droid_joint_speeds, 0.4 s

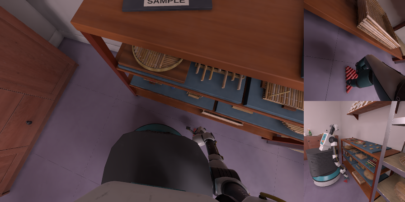R joints 15 15 47 151 20 -108, 245 -341 44, -20 1 -98, 73 -67 -16, 0, tips 18 23 128, 20 41 64, 6 36 73, -14 119 117, -19 34 63. Torso joints 23. Base. Camera 285 7 1017, 21 8 -97, 10 -99 -6

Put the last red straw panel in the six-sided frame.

[0.00, 0.00, 0.00, 0.00, -0.01, 0.00, 1.00, 0.000, 0.000, 0.000, 0.000, 0.000, 0.000, 0.000, 0.000, 0.000, 0.000, 0.000, 0.000, 0.000, 0.000, 0.000, 0.000, -0.073, -0.069, 0.225]
